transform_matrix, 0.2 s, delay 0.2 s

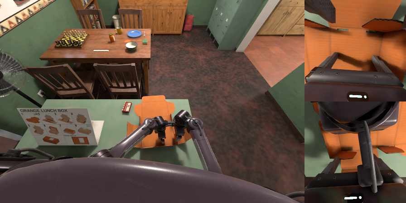R 411 -116 87, -2 -1 -100, 98 20 -2, 101. L 407 -30 16, 3 -17 -99, -98 -20 0, 110. Base. Camera 119 10 851, 56 7 -82, 13 -99 0
right matrix: -0.203 0.979 -0.019 0.411 0.979 0.203 -0.007 -0.116 -0.003 -0.020 -1.000 0.087; gripper: 0.101
left matrix: 0.194 -0.980 0.034 0.407 -0.966 -0.197 -0.165 -0.030 0.169 0.000 -0.986 0.016; gripper: 0.110
base: 0.000 0.000 0.000

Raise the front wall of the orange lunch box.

right matrix: -0.198 0.980 -0.005 0.428 0.980 0.198 -0.002 -0.112 -0.001 -0.005 -1.000 0.076; gripper: 0.100
left matrix: 0.192 -0.981 0.033 0.406 -0.966 -0.195 -0.167 -0.028 0.171 0.000 -0.985 0.003; gripper: 0.109
